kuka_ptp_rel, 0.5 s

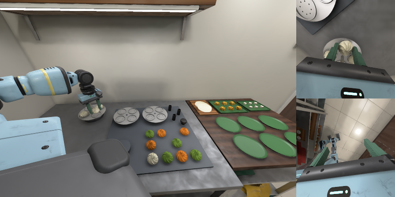R joints 45 124 11 120 -47 95 -149, 314 -386 1153, 0 0 -100, 0 -100 0, 110. L joints 96 116 -74 105 98 -84 -93, 254 647 934, 0 0 -100, -99 -13 0, 44. Torso joints 387. Base. Head 49 32. Camera 181 67 1313, 56 64 -52, 75 -66 0

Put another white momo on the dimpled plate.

R: PTP_REL {A1 0.09, A2 -0.06, A3 -0.07, A4 0.01, A5 -0.04, A6 0.04, A7 -0.02}
L: PTP_REL {A1 -1.01, A2 -0.95, A3 -4.79, A4 -3.39, A5 -0.64, A6 5.22, A7 -3.15}
L: GRIP(43.4)
